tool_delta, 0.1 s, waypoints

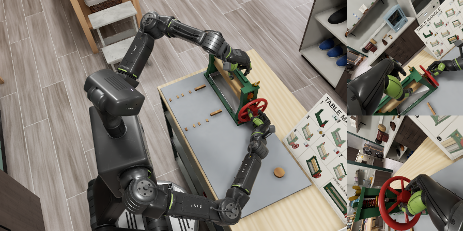R 233 1185 806, -37 -1 93, 80 50 33, 17, tips 15 24 123, 15 67 124, 7 45 63, -10 43 56, -22 42 51. L 160 983 846, 1 100 0, -97 0 -24, 24, tips 15 -19 124, 15 -74 125, 6 -43 74, -10 -40 66, -21 -39 59. Base. Camera 1310, -9 82 56, 99 11 0

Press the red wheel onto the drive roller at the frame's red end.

R499497501500499499485t505540483i507464482m500499500r500499500l501499501 L501501499500500500499t500500500i499500500m500500500r500500500l499500500
